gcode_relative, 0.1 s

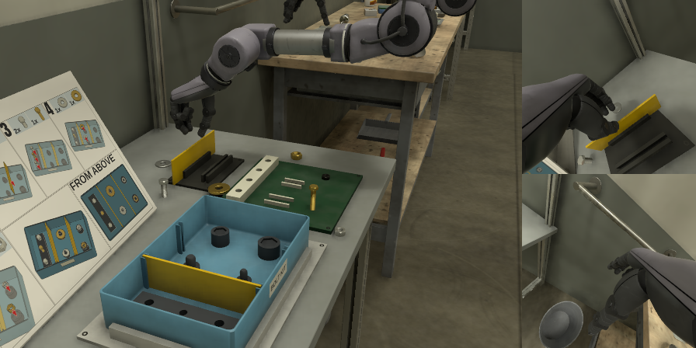R 390 -270 242, 0 0 -100, 100 0 0, 96, tips 15 -12 123, 26 105 124, 5 106 125, -16 106 122, -40 102 103. L 464 268 91, 8 -1 -100, -99 10 -8, 20, tips 15 -30 124, 22 -64 125, 5 -64 125, -11 -40 66, -27 -38 59. Base. Camera -91 1225 513, 35 -83 -44, -92 -38 0

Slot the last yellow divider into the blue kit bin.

T2 G91 G1 X0.0 Y-0.1 Z-2.5
